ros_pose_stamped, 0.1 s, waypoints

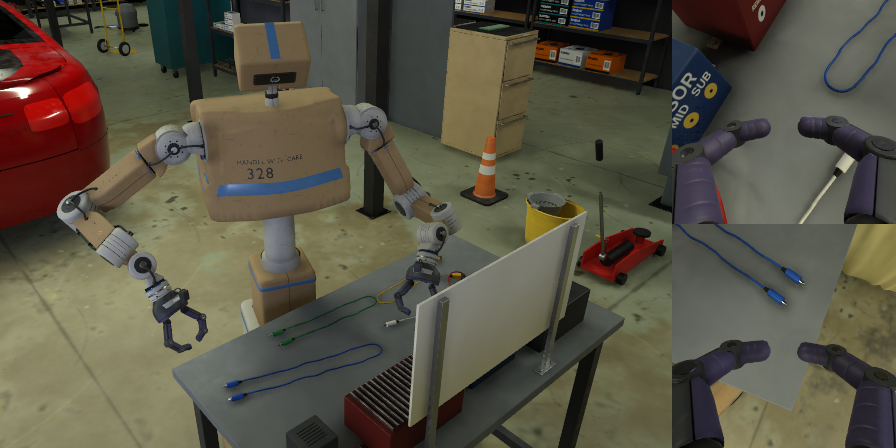R 382 -312 101, 47 39 -79, 64 -77 0, 22, tips 0 -19 130, 0 19 131. L 434 258 78, 52 -45 -73, -67 -74 -3, 22, tips 0 20 130, 0 -19 131. Base. Camera 1568 -352 1054, -83 29 -48, 33 94 -1
right_pose: {position: {x: 0.3820, y: -0.3122, z: 0.1009}, orientation: {x: -0.889, y: -0.323, z: -0.305, w: 0.111}}
right_gripper: {position: 0.0216}
right_thumb: {thumb_x: 0.0000, thumb_y: -0.0193, thumb_z: 0.1300}
right_index: {index_x: 0.0000, index_y: 0.0189, index_z: 0.1307}
left_pose: {position: {x: 0.4340, y: 0.2575, z: 0.0778}, orientation: {x: 0.865, y: -0.338, z: 0.349, w: 0.122}}
left_gripper: {position: 0.0219}
left_thumb: {thumb_x: 0.0000, thumb_y: 0.0197, thumb_z: 0.1300}
left_index: {index_x: 0.0000, index_y: -0.0188, index_z: 0.1307}
base: {forward: 0.0000, left: 0.0000, turn_left: 0.000}

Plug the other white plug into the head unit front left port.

right_pose: {position: {x: 0.3823, y: -0.3119, z: 0.1009}, orientation: {x: -0.889, y: -0.323, z: -0.304, w: 0.111}}
right_thumb: {thumb_x: 0.0000, thumb_y: -0.0194, thumb_z: 0.1298}
right_index: {index_x: 0.0000, index_y: 0.0189, index_z: 0.1301}
left_pose: {position: {x: 0.3900, y: 0.2583, z: 0.0735}, orientation: {x: 0.806, y: -0.484, z: 0.298, w: 0.166}}
left_gripper: {position: 0.0225}
left_thumb: {thumb_x: 0.0000, thumb_y: 0.0200, thumb_z: 0.1299}
left_index: {index_x: 0.0000, index_y: -0.0197, index_z: 0.1311}
base: {forward: 0.0005, left: -0.0003, turn_left: -0.001}
